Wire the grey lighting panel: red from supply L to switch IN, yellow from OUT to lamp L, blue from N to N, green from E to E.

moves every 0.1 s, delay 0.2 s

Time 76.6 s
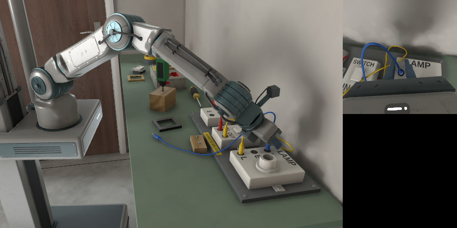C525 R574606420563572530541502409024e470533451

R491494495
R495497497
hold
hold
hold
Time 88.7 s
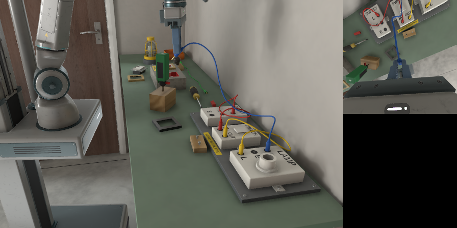C525 R508550463507600499483500401010e421488492

R535520514500488484500
R533525513501488484500
R530530511502488485500e510503503
R527534511502487485500
R524536510503487485500
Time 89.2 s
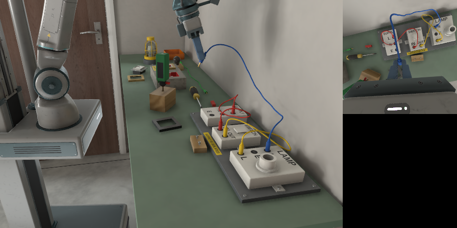C525 R528559470534594502506500400010e424489493

R520538508504488484500
R518540506504488485500
R515542505505488485500
R514544505505489487500
R514545504504492490500
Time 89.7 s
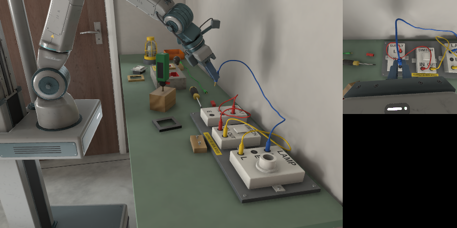C525 R539575475554583515527500404010e432491491

R512540505503495494500e530517488
R509530504
R504516502
R502506501500500499500
hold
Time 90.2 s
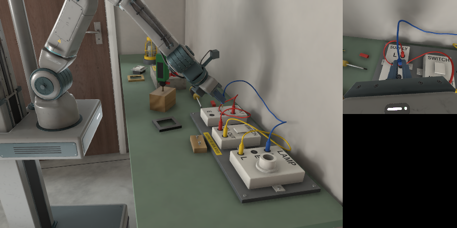C525 R547598478564571529541500409010e446499483

hold
hold
R499503499501500501500
R498506498
R499507498501500501500
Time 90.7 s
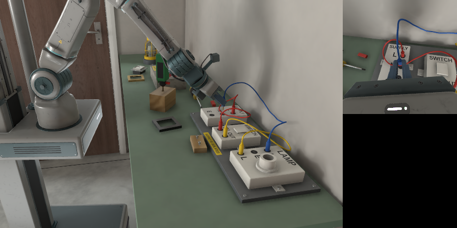C525 R547599478565570529541500409010e447499482

R500507499
R500508500
R500509500
R499506500
hold
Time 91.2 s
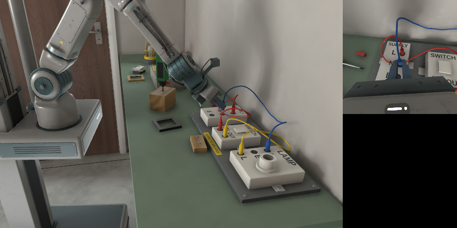C525 R547603478564571530541502409010e449501481

hold
R500497500
R500495500
R500495500
R501498501
